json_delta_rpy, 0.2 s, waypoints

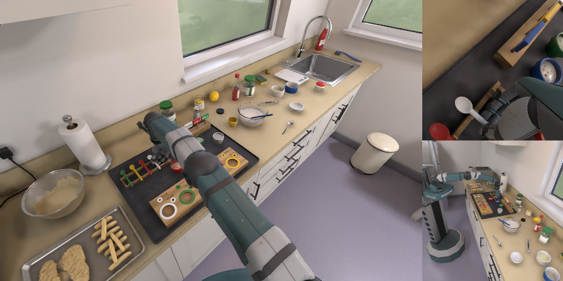R 626 411 26, -39 46 -80, 51 -61 -60, 5, tips 15 36 124, 24 56 125, 6 56 125. Base. Head -2 44. Camera 22 171 752, 71 -2 -70, -3 -100 0

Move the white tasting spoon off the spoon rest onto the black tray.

{"arm": {"position": {"x": 0.1, "y": -0.3, "z": 5.4}, "grip": 0.00, "thumb": {"thumb_x": 1.0, "thumb_y": 6.3, "thumb_z": -1.7}, "index": {"index_x": -0.8, "index_y": -2.3, "index_z": -0.8}, "middle": {"middle_x": -0.1, "middle_y": -2.5, "middle_z": -1.4}}}
